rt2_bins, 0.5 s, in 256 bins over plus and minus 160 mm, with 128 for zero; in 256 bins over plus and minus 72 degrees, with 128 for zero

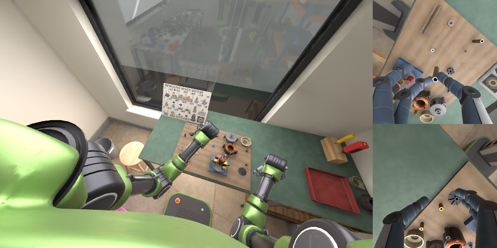R 454 -387 109, -3 2 -100, -71 71 3, 58, tips 0 -21 145, 12 48 147, -12 61 146. L 505 39 191, -3 -2 -100, 87 50 -3, 24, tips 0 13 145, 12 -49 147, -12 -9 147. Base. Camera 102 20 947, 54 17 -82, 29 -96 0

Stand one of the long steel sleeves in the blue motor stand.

0 128 128 128 128 128 128 138 128 128 128 128 128 128 128 128 128 76 68 169 128 128 128 235 128 128 128 128 128 128 128 128 128 128 128 128
